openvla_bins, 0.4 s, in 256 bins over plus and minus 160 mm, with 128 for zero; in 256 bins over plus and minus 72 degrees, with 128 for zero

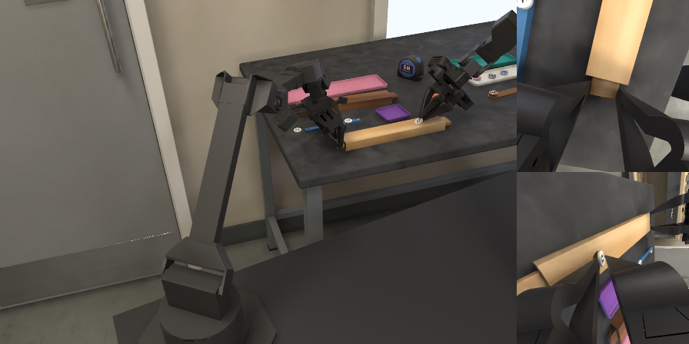R 405 -140 1194, -66 71 26, -71 -48 -52, 9. L 185 -74 1165, 38 73 58, 24 52 -82, 31. Camera 626, -9 -82 -56

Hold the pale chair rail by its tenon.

134 128 130 128 128 127 33 128 128 128 128 128 128 83
